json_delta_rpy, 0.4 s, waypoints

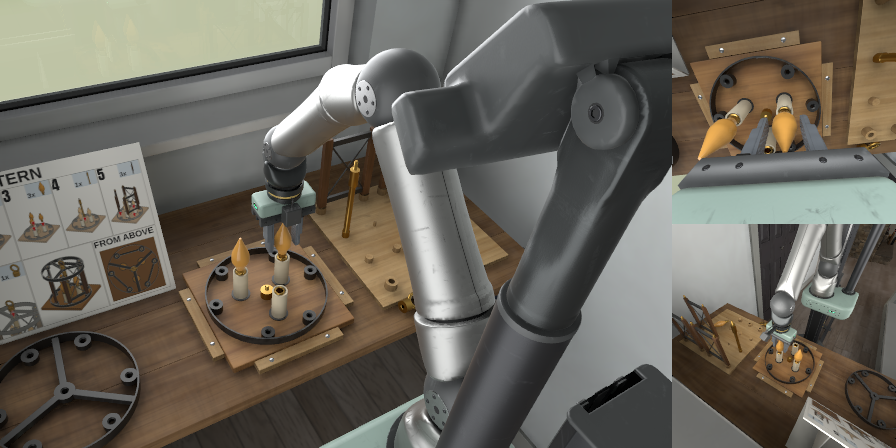R 547 -4 887, -2 0 -100, -6 -100 0, 45. Camera -203 416 1719, 60 -44 -67, -51 -85 10

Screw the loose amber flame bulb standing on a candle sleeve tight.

{"arm": {"position": {"x": -0.4, "y": -1.3, "z": -0.9}, "rotation": {"roll": -0.1, "pitch": -1.3, "yaw": 44.1}}}
